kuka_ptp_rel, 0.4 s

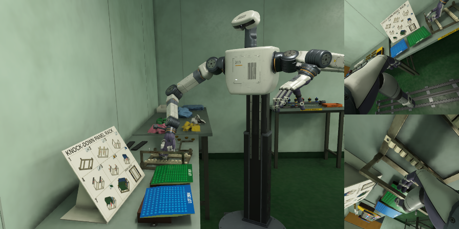R joints 16 60 -54 97 18 -19 -139, 549 -319 919, 93 36 -10, -8 -6 -99, 21, tips 15 28 124, 24 65 125, 6 64 125, -10 43 57, -22 41 52. L joints 54 77 -51 116 96 -61 -17, 476 294 1174, 0 -1 -100, -64 77 0, 96, tips 15 12 123, 21 -106 124, 4 -106 125, -13 -107 122, -28 -104 102. Torso joints 872. Base. Camera 1575 488 1336, -80 -57 -16, -57 82 -5

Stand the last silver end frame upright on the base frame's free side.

R: GRIP(33.2)
R: SET_thumb({thumb_x -0.1, thumb_y 1.7, thumb_z -0.1})
R: SET_index({index_x 0.0, index_y -1.6, index_z -0.2})
R: SET_middle({middle_x 0.0, middle_y -1.6, middle_z -0.1})
R: SET_ring({ring_x 0.1, ring_y -1.2, ring_z 5.2})
R: SET_little({little_x 0.1, little_y -1.5, little_z 4.1})
